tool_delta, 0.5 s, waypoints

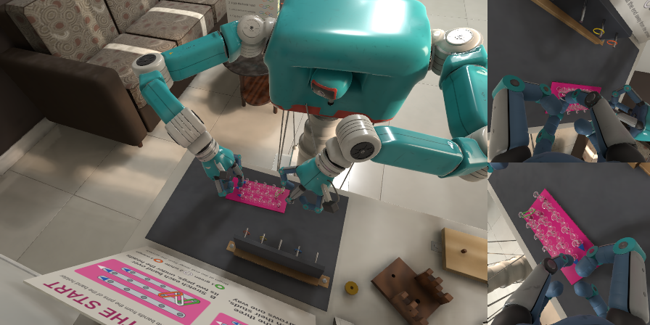R -50 610 384, 49 85 -17, -82 52 25, 6, tips 0 0 122, 20 0 91, 0 19 91, -19 0 91. L 76 570 311, -53 84 -12, -55 -45 -70, 0, tips 0 3 120, 19 0 91, 0 -8 122, -19 0 91. Base. Camera 649, -5 80 60, 100 6 0

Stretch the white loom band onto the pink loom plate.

R499511516498498501499t500501501i500500500m500500500r500500500 L473485531518504418500t500497498i500500500m500507496r500500500 B500500500
